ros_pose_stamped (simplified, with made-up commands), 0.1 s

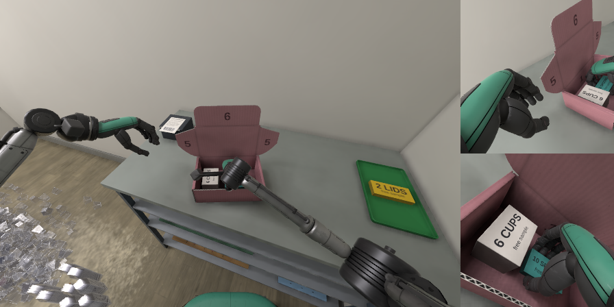R 488 9 19, 4 0 -100, 100 5 4, 44, tips 15 15 125, 21 74 126, 4 74 125, -13 74 122, -27 70 109. L 493 246 191, 4 -42 -91, -84 47 -26, 28, tips 15 -25 125, 21 -68 125, 4 -69 126, -12 -69 122, -27 -71 109. Base. Head 0 40. Camera 117 1 533, 71 0 -70, 1 -100 0
right_pose: {position: {x: 0.4885, y: 0.0087, z: 0.0191}, orientation: {x: 0.690, y: 0.724, z: 0.015, w: 0.016}}
right_gripper: {position: 0.0443}
right_thumb: {thumb_x: 0.0147, thumb_y: 0.0149, thumb_z: 0.1245}
right_index: {index_x: 0.0212, index_y: 0.0742, index_z: 0.1258}
right_middle: {middle_x: 0.0038, middle_y: 0.0741, middle_z: 0.1254}
right_ring: {ring_x: -0.0127, ring_y: 0.0741, ring_z: 0.1218}
right_little: {little_x: -0.0272, little_y: 0.0698, little_z: 0.1091}
left_pose: {position: {x: 0.4929, y: 0.2465, z: 0.1905}, orientation: {x: 0.474, y: -0.853, z: 0.199, w: 0.087}}
left_gripper: {position: 0.0280}
left_thumb: {thumb_x: 0.0148, thumb_y: -0.0252, thumb_z: 0.1248}
left_index: {index_x: 0.0211, index_y: -0.0679, index_z: 0.1253}
left_middle: {middle_x: 0.0040, middle_y: -0.0686, middle_z: 0.1255}
left_ring: {ring_x: -0.0123, ring_y: -0.0688, ring_z: 0.1217}
left_little: {little_x: -0.0275, little_y: -0.0709, little_z: 0.1092}
base: {forward: 0.0000, left: 0.0000, turn_left: 0.000}
head: {pan: 0.006, tilt: 0.704}

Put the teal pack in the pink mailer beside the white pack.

right_pose: {position: {x: 0.4881, y: 0.0082, z: 0.0175}, orientation: {x: 0.690, y: 0.724, z: 0.014, w: 0.017}}
right_gripper: {position: 0.0557}
right_thumb: {thumb_x: 0.0147, thumb_y: 0.0069, thumb_z: 0.1245}
right_index: {index_x: 0.0212, index_y: 0.0832, index_z: 0.1258}
right_middle: {middle_x: 0.0038, middle_y: 0.0831, middle_z: 0.1253}
right_ring: {ring_x: -0.0127, ring_y: 0.0831, ring_z: 0.1218}
right_little: {little_x: -0.0271, little_y: 0.0808, little_z: 0.1091}
left_pose: {position: {x: 0.4930, y: 0.2465, z: 0.1907}, orientation: {x: 0.474, y: -0.853, z: 0.199, w: 0.087}}
left_gripper: {position: 0.0285}
left_index: {index_x: 0.0209, index_y: -0.0677, index_z: 0.1254}
left_middle: {middle_x: 0.0041, middle_y: -0.0689, middle_z: 0.1255}
left_little: {little_x: -0.0272, little_y: -0.0703, little_z: 0.1090}
head: {pan: 0.009, tilt: 0.704}
